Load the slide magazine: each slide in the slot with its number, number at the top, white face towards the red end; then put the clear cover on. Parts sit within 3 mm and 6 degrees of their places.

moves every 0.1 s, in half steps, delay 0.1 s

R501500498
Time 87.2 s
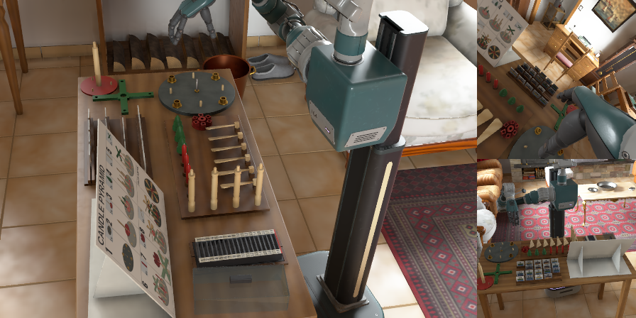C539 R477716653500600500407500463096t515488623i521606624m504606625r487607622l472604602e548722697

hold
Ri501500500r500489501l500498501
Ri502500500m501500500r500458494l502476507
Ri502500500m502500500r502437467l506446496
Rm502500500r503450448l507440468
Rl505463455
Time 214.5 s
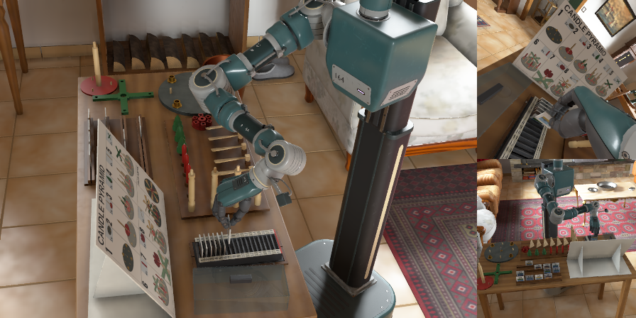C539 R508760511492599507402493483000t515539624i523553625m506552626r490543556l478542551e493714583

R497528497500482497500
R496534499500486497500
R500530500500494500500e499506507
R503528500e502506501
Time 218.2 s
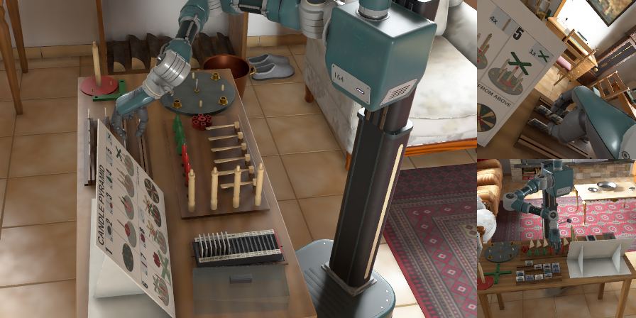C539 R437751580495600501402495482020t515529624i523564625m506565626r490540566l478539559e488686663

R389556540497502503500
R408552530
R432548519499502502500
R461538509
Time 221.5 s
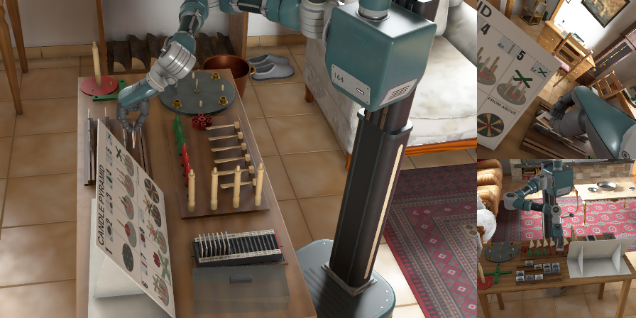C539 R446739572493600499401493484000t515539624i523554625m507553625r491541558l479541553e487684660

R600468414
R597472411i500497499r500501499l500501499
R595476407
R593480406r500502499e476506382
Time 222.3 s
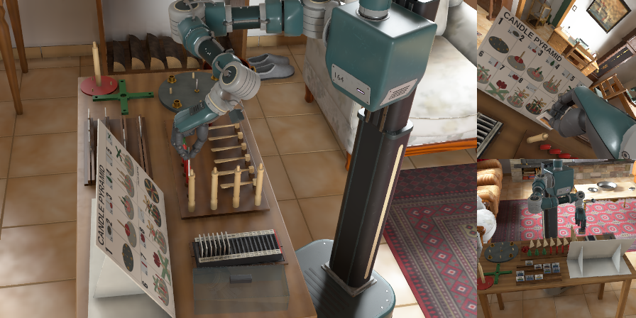C539 R484731535495600499401495484000t515539624i523554625m507553625r490543556l478542551e476685618

R591528412e523450369
R587546419e532464376
R576572433
R562588447e538534417
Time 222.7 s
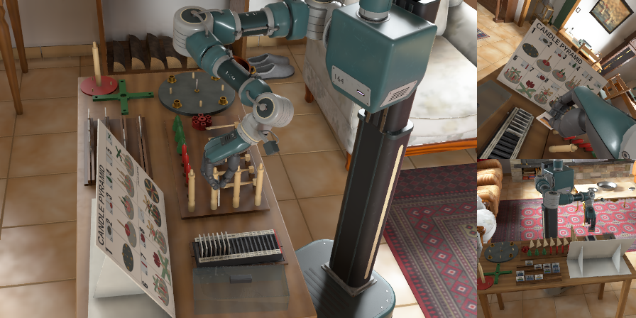C539 R503739517495600499401495485000t515539624i523554625m507553625r490543556l478542551e480678591

R541592469
R524576484
R512556495
R504536498
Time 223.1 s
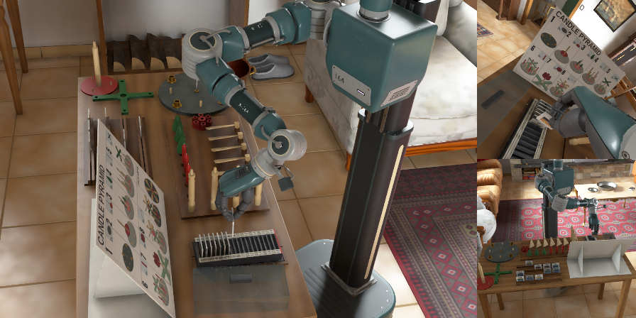C539 R510756511495600499401495485000t515539624i523554625m507553625r490543556l478542551e487686578

R503518500
hold
R503500500
hold
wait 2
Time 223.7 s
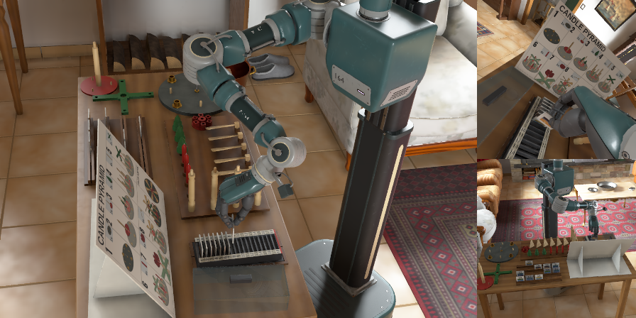C539 R510760511496600499401495485000t515539624i523554625m507553625r490543556l478542551e487690578

R503514500500484503500
R503530500502472504500e495500509
R503536500502478501500e499504504
R503530500
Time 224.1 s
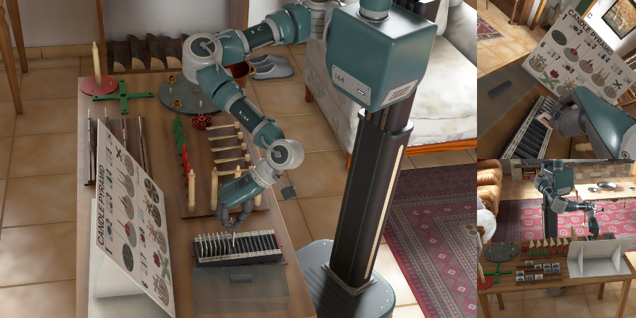C539 R510764511494600499404494473000t515539624i523554625m507553625r490543556l478542551e487690579

R503530500500498500500
R503528500
R503522500
R503514500
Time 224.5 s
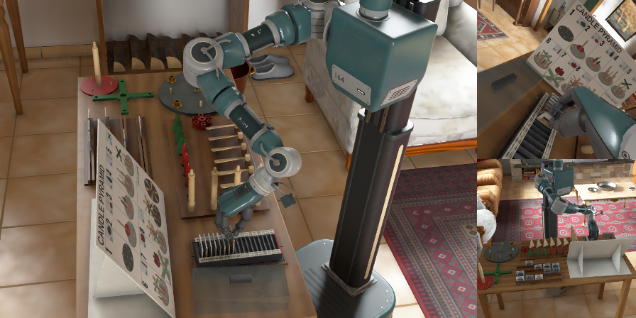C539 R511770511495600499404494471000t515539624i523554625m507553625r490543556l478542551e487693579

R501508498
hold
R503500500
hold
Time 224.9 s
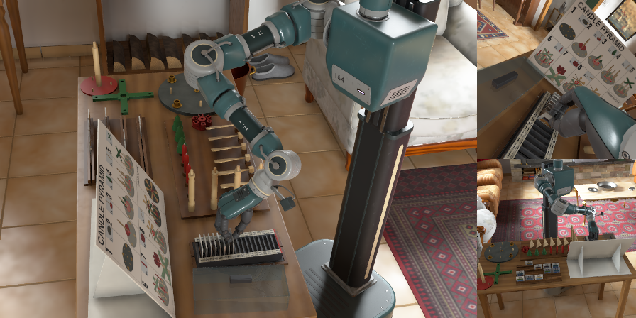C539 R510772511495600499404494471000t515539624i523554625m507553625r490543556l478542551e488694579

hold
hold
hold
R502500501
hold
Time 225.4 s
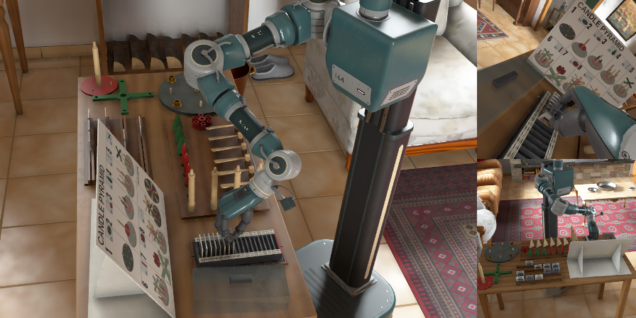C539 R511772511495600499404494471000t515539624i523554625m507553625r490543556l478542551e488694579

hold
hold
Rt500504499i500499500m500498499
R503500500t501500500i500499500m500499500
R503502500t500499500i500501500m500501500
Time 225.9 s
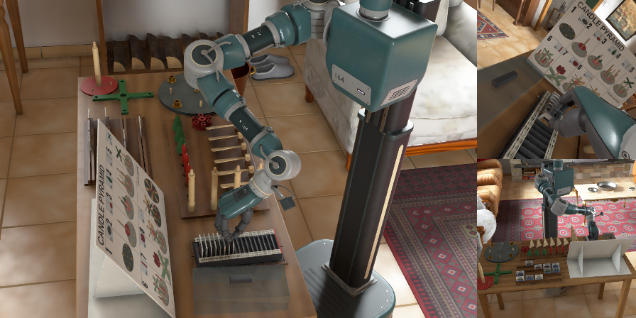C539 R510772511495600499404494471000t516539624i524555625m507553625r490543556l478542551e488694579

Rt500498500i500502500m500502500
R503498500t500498500i500503500m500503500
R503494500t500497500i500503500m500503500
R502480501t500493500i500509500m500510500r500498504l500498502
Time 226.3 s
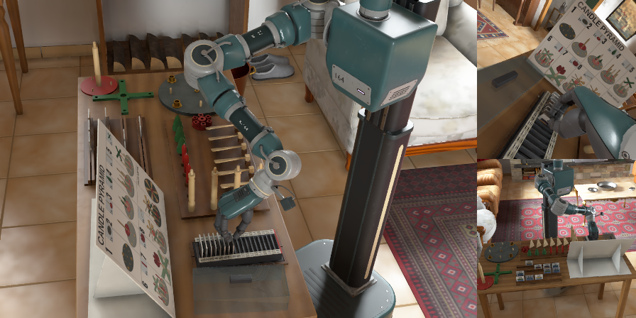C539 R511772511495600499404494471005t516536624i524557625m507555625r490543556l478542551e488694579

R500464503i500507500r500499503l500499502e494474501
R494442508t499495500r500498507l501498505
R483424517500502500500l500500504
R465412539r500500504l500499502
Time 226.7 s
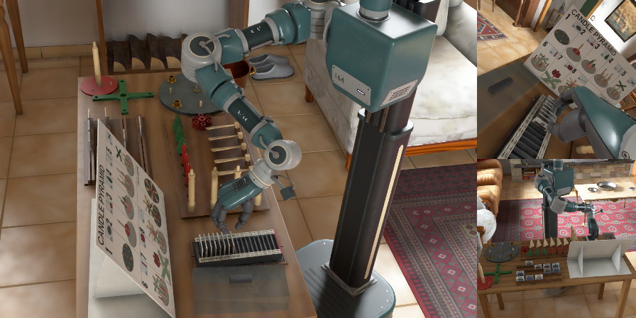C539 R509763512494600498404494471020t515530624i524564625m507565625r490541561l479540555e486689580

R450410557500504500500r500500502l500500502e464436574
R438422576500504500500m499500500r500500502
R433438587500504500500
R430458598500504500500l500500502e475466630
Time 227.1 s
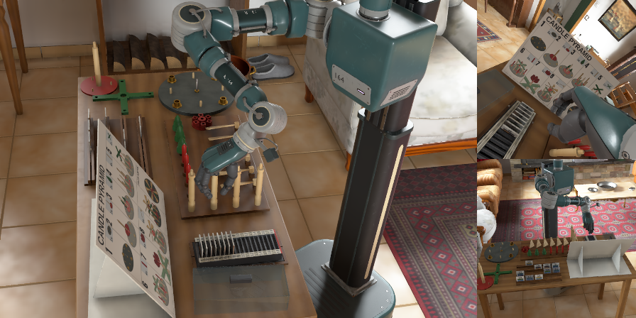C539 R498746525494600498404494474020t515529624i524564625m506565625r490541565l478540558e479677595

R428468599502506501500e487472629
R427480601502506501500r500499501e497482635
R427490601l501499501e509494640
R422500601500504500500e520500639
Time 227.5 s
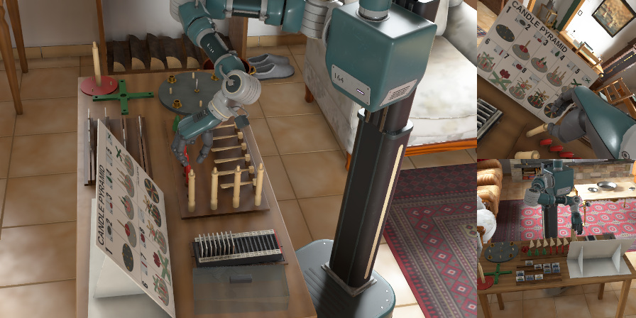C539 R482740546494600498403494477020t515529624i524564625m506565625r490540566l478540559e476672623

R418508599500506500500e529502628
R414518592500506500500
R410526584502506501500
R405538574
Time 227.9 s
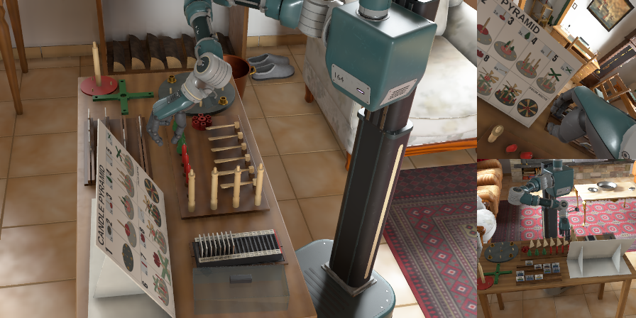C539 R464743566494600498402494480020t515529624i524564625m506565625r490540566l479539560e481672649

R404548563502504501500
R407564550500504500500e512516523
R414574538499504502500e501514498
R436576525
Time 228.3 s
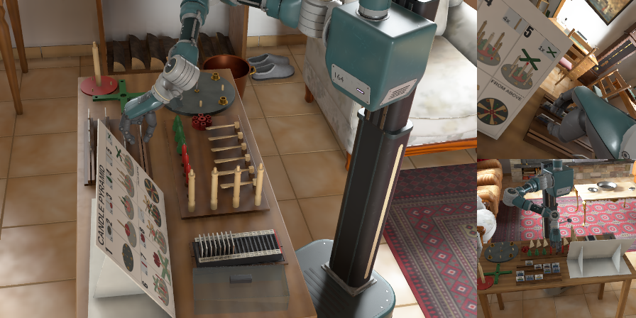C539 R444754578495600499402495483020t515529624i524564625m506565625r490540566l479539560e486676660

R461568512
R483552504
R496532499
R501516498
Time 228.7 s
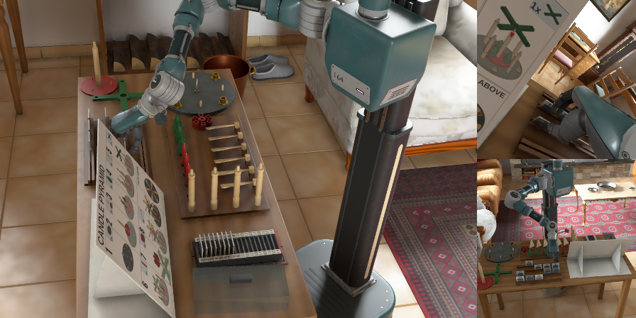C539 R436767581494600499401494484020t515529624i524564625m506565625r490540566l479539560e484680657

hold
R501500498500502500500
hold
hold
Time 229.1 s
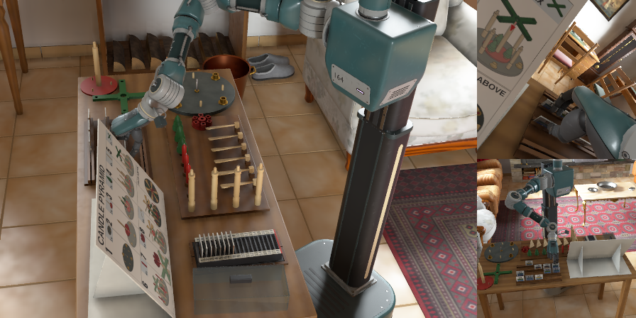C539 R436769581494600499401494485020t515529624i524564625m506565625r490540566l479539560e484681656

hold
R504508501t500505500i500496500m500495500
R504518501
R503522500t500505500i500496500m500495500
R501520498t500505500i500496500m500495500
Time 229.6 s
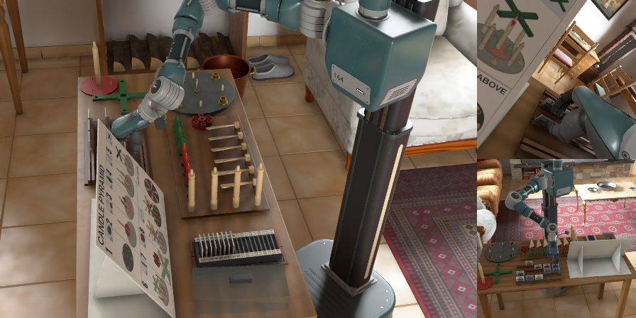C539 R436771581494600499401494485014t515533625i524561625m506561626r490540566l479539560e484682655

R503512500t500505500i500496500m500495500
R504506501t500505500i500496500m500495500
Rt500505500i500496500m500494500
Ri500496500m500497500
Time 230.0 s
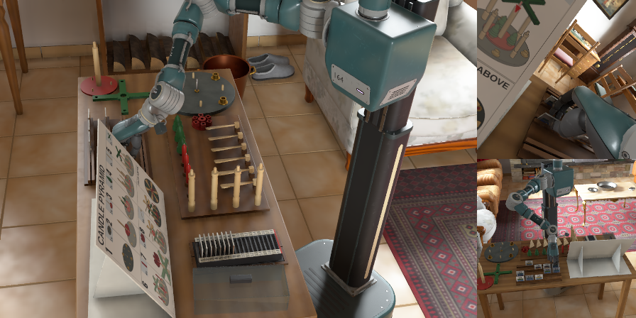C539 R436774581494600499401494485003t515538625i524557625m506555626r490540566l479539560e483684654

R502494501t500500499i500495500m500500499
R503484500t500505498i500500499m500497498
R501462498t501510497i499499499m500494498r500501498l500501498
R504440498t501513497i499498499m500494498r500500497l501500497e506476515
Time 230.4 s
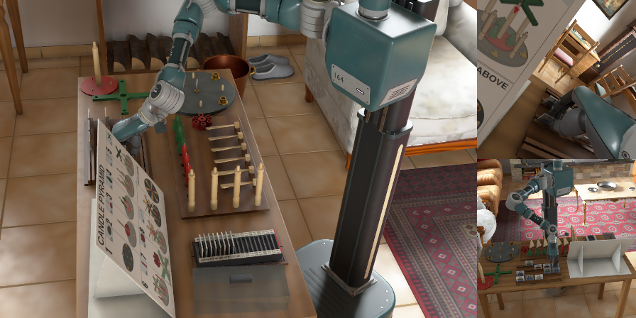C539 R436773581494600499401494485001t515538625i524553625m506554626r490540566l479539560e484683655

R505412497500498500500t501511497r500500497l501500497e509464523
R512392492500490500500i499495498r500500497l501500497
R526382478500472500500t500509497r500500497
R543388463501452498500r500500497l500500498
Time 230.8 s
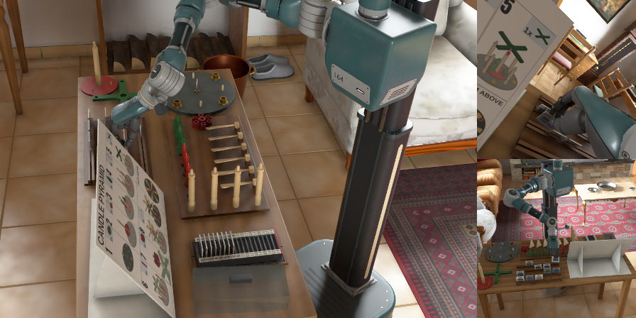C539 R436756580494600498402494482000t515540625i524555626m507553626r490540563l479539557e486677660

R558406449503436500500r500500497l500500498
R564428441500426500500
R567448438500422500500r500501497l500501498e506484508
R568460440500422500500e500482497
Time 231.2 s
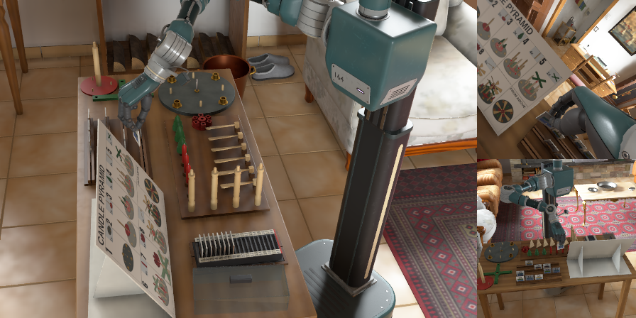C539 R447736571495600497418494443000t515540625i524555625m507553626r491540559l479539554e490673666

R568472440500422500500e493482486
R568480440500422500500r499501499l500501499
R567486438500422500500
R568490437498422499500
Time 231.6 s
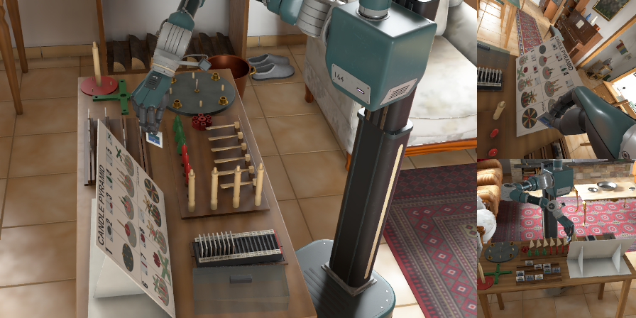C539 R461730559497600495461494408000t515540625i524555625m507553626r490541557l479541552e488669663

R567496438498422499500r500501499l500501499
R568502440500422500500
R568508440501422498500
R569510438501422498500e469516415
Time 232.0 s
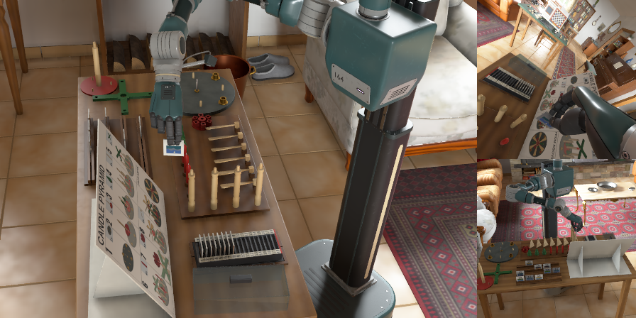C539 R474729546500600494515494401000t515540625i524555625m507553626r490542556l478542551e483669652

R569514438500422500500e472516405
R569518438500420500500e477522396
R568524440500420500500e482532387
R568530440500422500500e490534380
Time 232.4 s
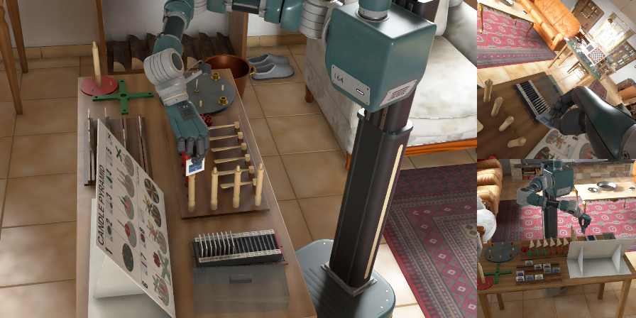C539 R488731534503600495566494425000t515540625i524555625m507553626r490542556l478542551e477672632

R568538440500424500500e501530373
R570548441500422500500e513534368
R568560440500422500500
R564574444500428500500
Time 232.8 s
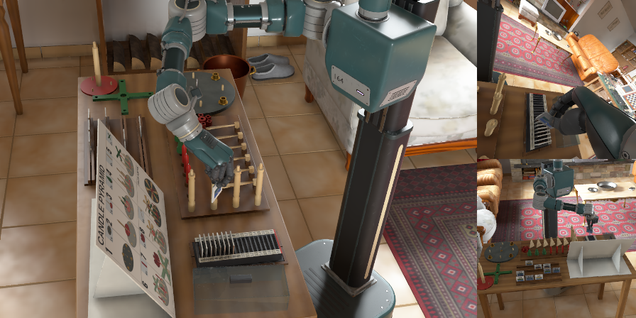C539 R502739521506600498596493472000t515540625i524555625m507553626r490542556l478542551e477679606

R550578458500446500500
R532572474499464502500e534538427
R516554490499482502500
R508536496
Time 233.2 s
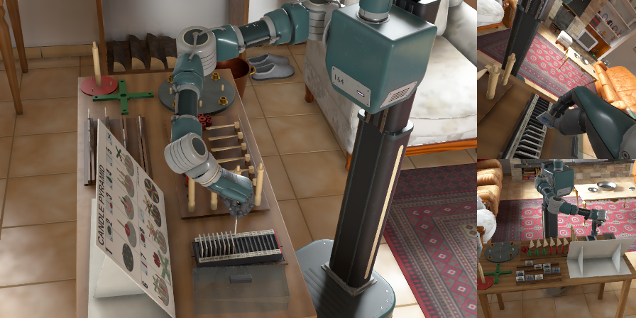C539 R512755512507600500599493513000t515540625i524555625m507553626r490542556l478542551e484689584

R504518498502498501500
R501506498
R501500498499500502500
hold
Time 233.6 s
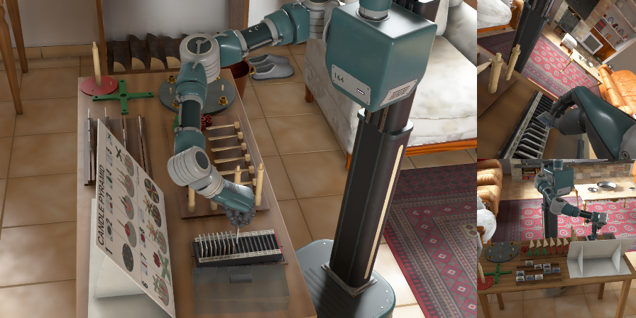C539 R513760511507600501598493516000t515540625i524555625m507553626r490542556l478542551e486691581

hold
R504514501501488498500
R504530501503478500500
R506538499503482500500
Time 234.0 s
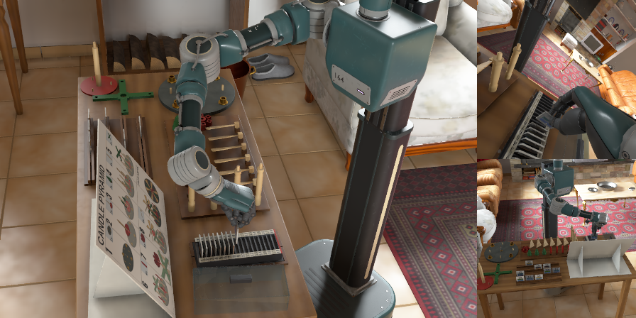C539 R513761512507600500598493519000t515540625i524555625m507553626r490542556l478542551e486692581

R503532500
R503528503
R502526501
R503522500
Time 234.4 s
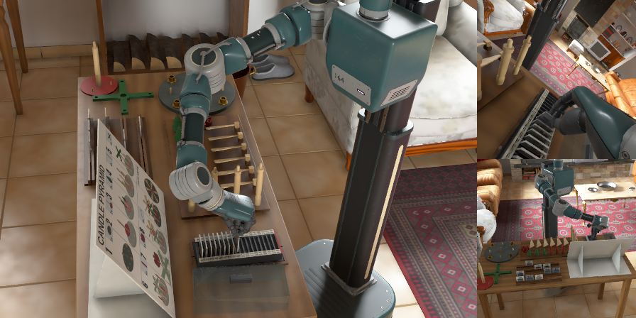C539 R513768512507600502596492526000t515540625i524555625m507553626r490542556l478542551e489696577

R503516500
hold
R503502500
hold
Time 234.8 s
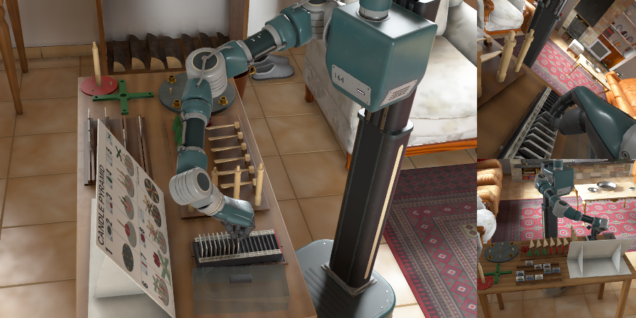C539 R513771512507600502596492526000t515540625i524555625m507554626r490542556l478542551e490698577

hold
Rt500507498i499497499m499496498r500501500
R503504500t500502499i500499499m500499499
Rt500499500i500501500m500501500r500499500
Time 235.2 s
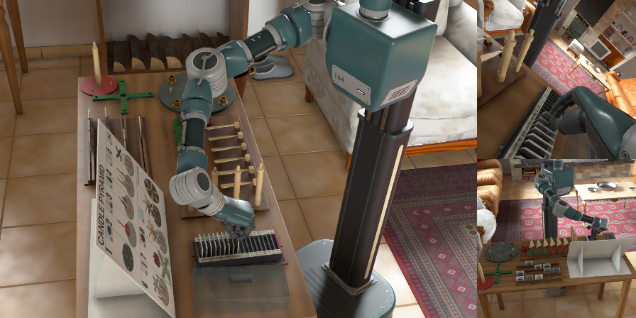C539 R513771512507600502596493526000t515540625i524555625m506554626r490542556l478542551e490698577

Rt500498500i500501500m500501500r500499500
R503502500t500498500i500502500m500501500
R503498500t500497500i500502500m500502500e501496496
R503484503t499492500i500505500m500506499r500500501l500499501e496488499
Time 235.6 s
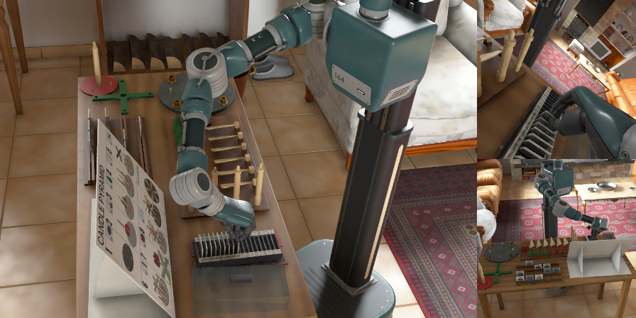C539 R513771511507600502596493526002t516539624i524557625m506556626r490542556l478542551e490698577

R502464504500502500500t499487500i500509500m500509499r500498503e489478507
R495438509500508500500t500491500i500506500r500499506l501498505e479466519
R486420517500514500500t500496500r500499504l500499503e470458543
R467410537500528500500m500501500r500500503l501499505e457452574
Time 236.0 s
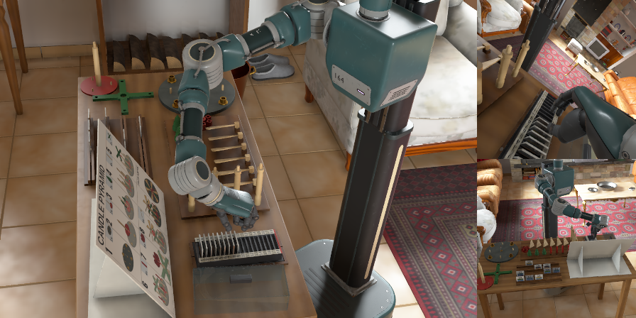C539 R512762513507600502597493523022t515528625i524565625m506565625r490540561l478540554e488694579

R449410559500544500500t500501500r500500502l500499504e451450607
R432420576498556499500r500500502e453454638
R426438587498564499500r500500502l500500502e466466648
R421458593500570500500r500500502e480474652
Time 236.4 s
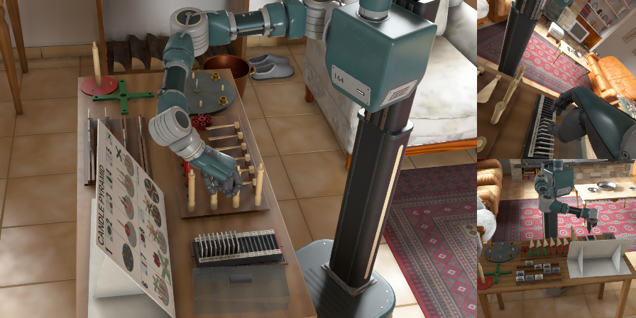C539 R500745525507600498599493490021t515529624i524565625m507565625r490540563l478539559e478683600

R418470593500572500500r500500502e496478650
R415482596500572500500e511488647
R414486598500572500500e523492638
R414498598500572500500e532494628
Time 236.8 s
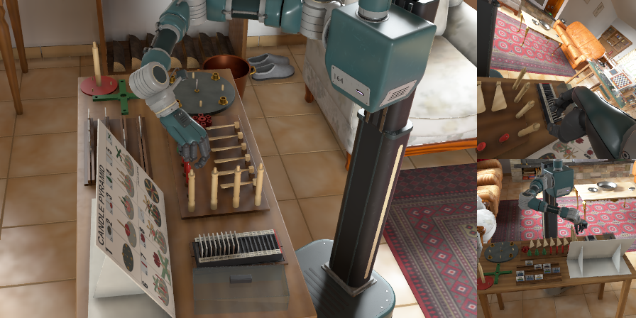C539 R482739545505600495581493442021t515529624i524565625m507565625r490540566l478539559e477678632

R415502596500574500500
R415506596500574500500
R416510599500572500500
R414514598502572501500
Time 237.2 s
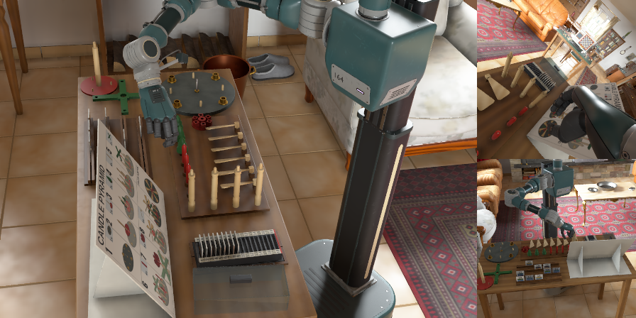C539 R464740565503600493540493409021t515529624i524565625m507565625r490540566l478539559e485678658

R415516596502572501500
R417518595502572501500
R417522595502572501500
R418526596502572501500
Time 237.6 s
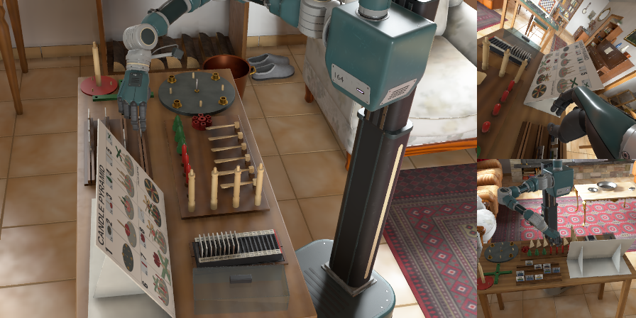C539 R445744585500600493489493401021t515529624i524565625m507565625r490540566l478539559e495679673

R419528594499572502500
R418530593500572503500
R418532593502570501500
R418534590502570501500e495498496
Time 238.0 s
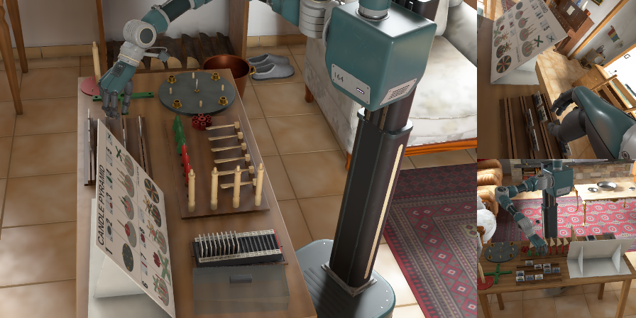C539 R427750605496600494441493419021t515529624i524565625m507565625r490540566l478539559e501679679

R418538590502570501500e488498490
R420542587500568503500e477504478
R423546584500566503500e469508469
R436542571502556501500
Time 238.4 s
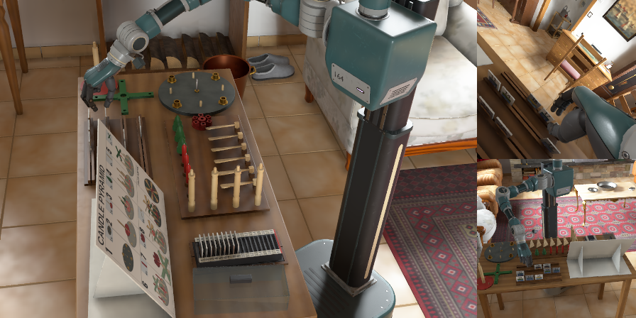C539 R409759624495600496410494457021t515529624i524565625m507565625r490540566l478539559e499679678

R451536553502542501500
R472532531503528503500
R486524514503516503500
R496514505
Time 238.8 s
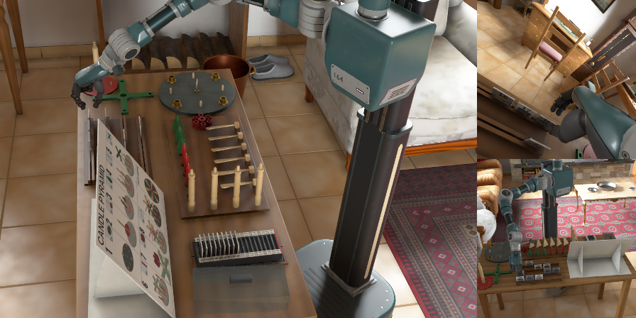C539 R400767634494600498402494484021t515529624i524565625m507565625r490540566l478539559e494681672

hold
hold
hold
hold
hold
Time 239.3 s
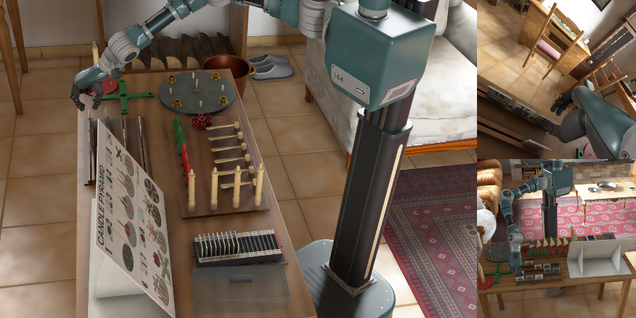C539 R399769635494600499401494485021t515529624i524565625m507565625r490540566l478539559e493682670

hold
R505498497
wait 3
R503508497t500505500i500495500m500495500
R502518494
